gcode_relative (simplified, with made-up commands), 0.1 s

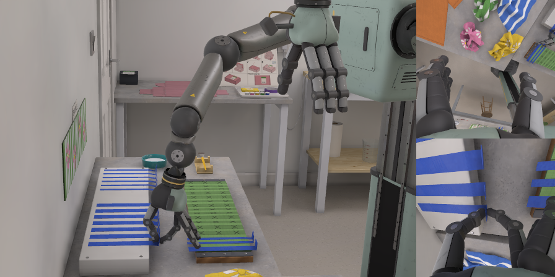R 643 -53 62, 21 -6 -98, -93 30 -22, 0, tips 0 -8 145, 23 102 129, 0 9 147, -23 99 133. L 548 425 527, 0 0 -100, 0 -100 0, 126, tips 0 76 145, 23 -74 147, 0 -74 147, -23 -74 147. Base. Camera 1093 1246 720, -39 -88 -27, -92 40 3

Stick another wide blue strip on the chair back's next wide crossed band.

T1 G91 G1 X1.9 Y-0.5 Z4.0 A0.0 B0.0 C0.0 S0.2
T1 M100 (thumb) 0.0 3.2 -1.3
T1 M100 (index) 0.0 -1.5 1.4
T1 M100 (middle) 0.0 -4.5 -2.6
T1 M100 (ring) 0.0 -3.2 2.7
